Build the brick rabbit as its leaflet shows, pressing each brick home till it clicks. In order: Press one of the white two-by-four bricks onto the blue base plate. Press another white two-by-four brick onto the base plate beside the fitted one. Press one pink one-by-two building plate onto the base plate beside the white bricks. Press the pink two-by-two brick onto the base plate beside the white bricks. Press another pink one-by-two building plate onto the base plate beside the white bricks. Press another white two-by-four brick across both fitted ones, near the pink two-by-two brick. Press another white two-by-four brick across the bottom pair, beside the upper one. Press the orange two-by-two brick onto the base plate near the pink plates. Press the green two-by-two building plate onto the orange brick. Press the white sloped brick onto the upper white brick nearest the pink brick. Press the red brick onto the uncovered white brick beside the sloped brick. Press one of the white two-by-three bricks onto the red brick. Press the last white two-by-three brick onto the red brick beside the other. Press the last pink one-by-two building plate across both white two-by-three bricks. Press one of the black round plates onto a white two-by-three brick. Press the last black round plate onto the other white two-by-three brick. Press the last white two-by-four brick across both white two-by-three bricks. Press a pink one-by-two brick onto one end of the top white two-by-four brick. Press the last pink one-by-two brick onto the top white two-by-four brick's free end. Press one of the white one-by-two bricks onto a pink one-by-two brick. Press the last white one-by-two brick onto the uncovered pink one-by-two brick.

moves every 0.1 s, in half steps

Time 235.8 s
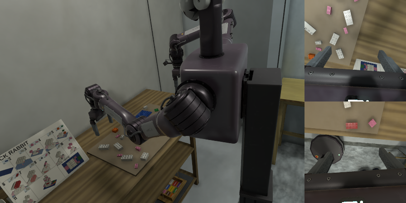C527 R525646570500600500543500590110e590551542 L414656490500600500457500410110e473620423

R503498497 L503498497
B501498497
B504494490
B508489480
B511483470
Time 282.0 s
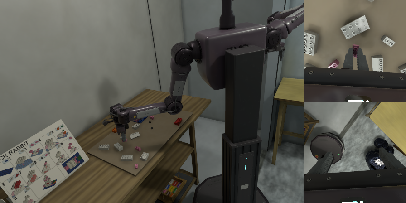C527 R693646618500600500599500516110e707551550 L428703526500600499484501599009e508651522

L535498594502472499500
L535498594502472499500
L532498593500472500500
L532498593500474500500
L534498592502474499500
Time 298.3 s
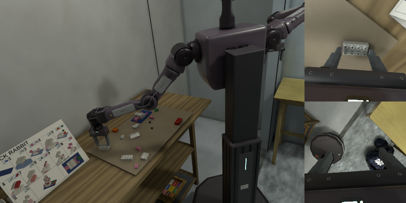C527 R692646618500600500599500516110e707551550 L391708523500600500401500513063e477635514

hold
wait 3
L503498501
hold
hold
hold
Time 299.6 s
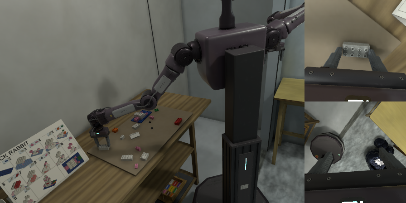C527 R692646618500600500599500516110e707551550 L391710524500600500401500513063e477634514

hold
L501498497501500502483
hold
L501500497500500500500
hold
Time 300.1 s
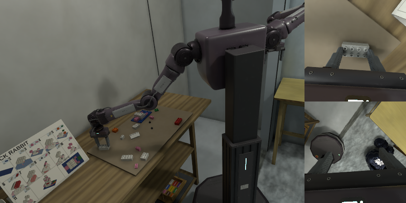C527 R693646618500600500599500516110e707551550 L391710523500600500401500513057e477635513

L502500499
hold
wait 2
L502478499
L504458505
L521460528500504500500
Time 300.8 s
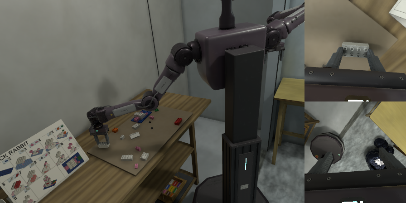C527 R692646618500600500599500516110e707551550 L392705525500600500401500513057e479636514

L542470556500510500500
L555478576500512500500
L561480585500512500500
L563484588501512497500
L562486586501512497500
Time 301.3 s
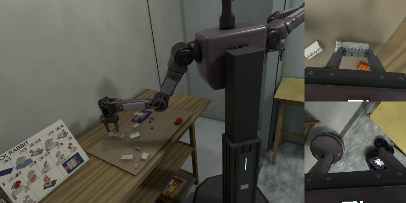C527 R693646618500600500599500516110e707551550 L407699547500600500403500524057e491644523

L562488586502514499500
L562488586500514500500
L560488587500512500500
L563490588502512499500
L563490588502512499500
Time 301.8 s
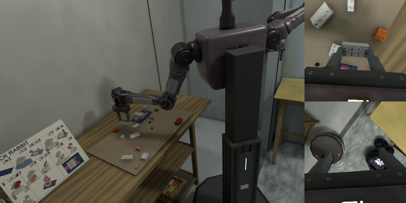C527 R693646618500600500599500516110e707551549 L424696572499600500407499536057e502648531

L562490586500512500500
L559490585499514498500
L560492587501514497500
L560494587502512499500
L559498585502512499500
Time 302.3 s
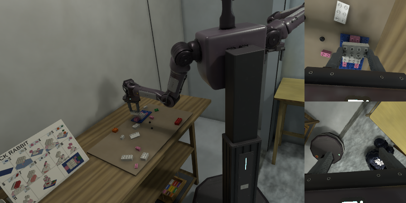C527 R693646618500600500599500516110e707551549 L441694596500600500412500547057e506648537

L550502570500510500500
L538506551500508500500
L522506530
L511504515502502499500
L504500505
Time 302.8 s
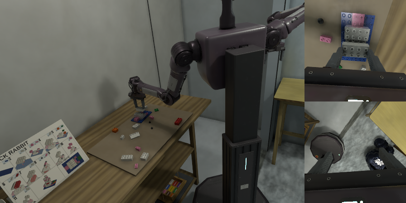C527 R693646618500600500599500516110e707551549 L448696607500600500414500552057e507647541

hold
L499498498
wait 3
L497500497
hold
L497498497
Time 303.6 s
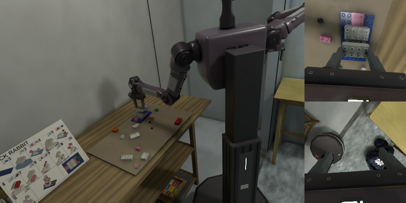C527 R693646618500600500599500516110e707551549 L448696607500600500414500552057e507647541

hold
hold
hold
L499522498
L499542498
L498534495
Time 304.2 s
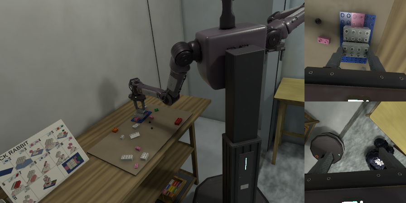C527 R693646618500600500599500516110e707551549 L448700607500600500414500552057e506647540

L497516493
L498508495
hold
L501502497
hold
hold
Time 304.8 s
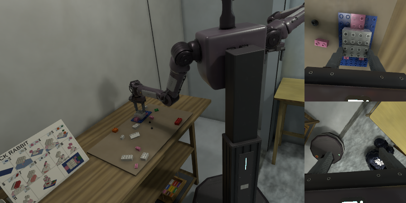C527 R693646618500600500599500516110e707551549 L447703607500600500414500552057e505647539

L501514497
L501526497
L501534497
L499538498
L501536497
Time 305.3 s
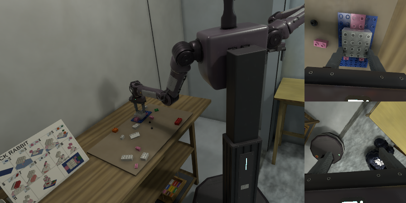C527 R694646617500600500599500516110e707551550 L447704607499600500414499552057e504646540

hold
hold
hold
L501518497500500500511
L501502497
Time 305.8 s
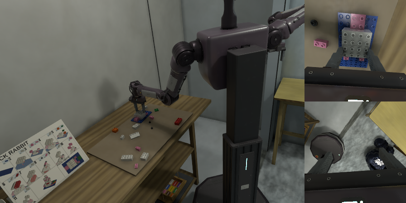C527 R693647617500600500599500516110e707551550 L447704607500600500414500552057e504646540

L501500497
L501498497
hold
hold
hold
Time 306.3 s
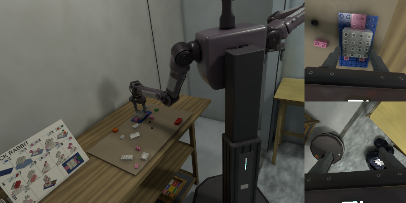C527 R693646618500600500599500516110e707551549 L448704607500600500414500552068e505647539

hold
L497478499
L493460494
L474466476500502500500
L449484454500502500474
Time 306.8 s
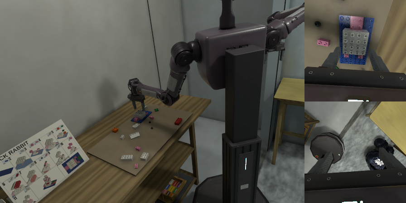C527 R693646618500600500599500516110e707551549 L445698605500600500415500552068e506647540

L430498441
L423508433499502498500
L422512432
L423514433
L424514435501502502500
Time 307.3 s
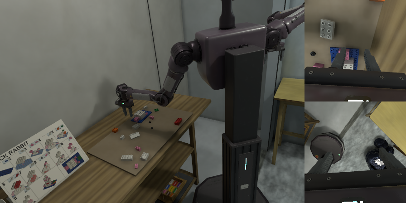C527 R692646618500600500599500516110e707551549 L425700588501600500415501553042e496644536

L424514435
L425518434
L428520435500502500500e450474480
L440520448
L455518463
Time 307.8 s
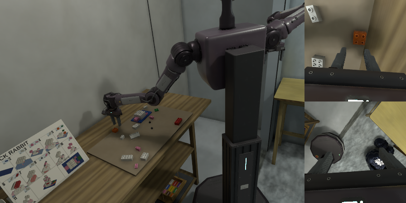C527 R692646618500600500599500516110e707551549 L406705571501600500416500555042e483638531

L474514476
L487508486
hold
L499498498
hold
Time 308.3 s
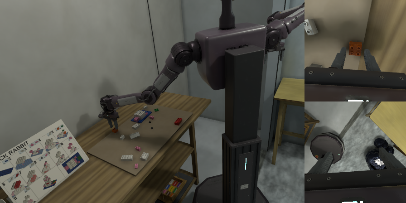C527 R693646618500600500599500516110e707551549 L401708568500600500416500555042e479635529

hold
hold
hold
L504498498
L504498500
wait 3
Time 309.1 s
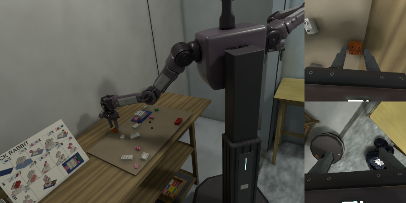C527 R692646618500600500599500516110e707551549 L402708568500600500416500555042e480635529

L501518497
L502536499500500500478
L502528499
L499510498
hold
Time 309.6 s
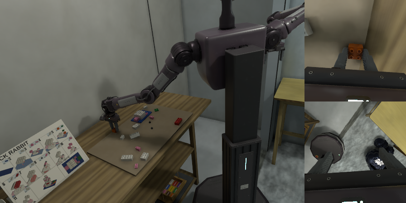C527 R692646618500600500599500516110e707551549 L402713568500600500416500555031e478634530

L503500497
hold
hold
hold
hold
L502478499
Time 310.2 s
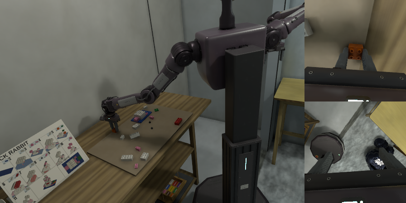C527 R692646618500600500599500516110e707551549 L402713568500600500416500555030e478634530

L505460502
L522458521
L546472541
L562476556500498500500
L569474563
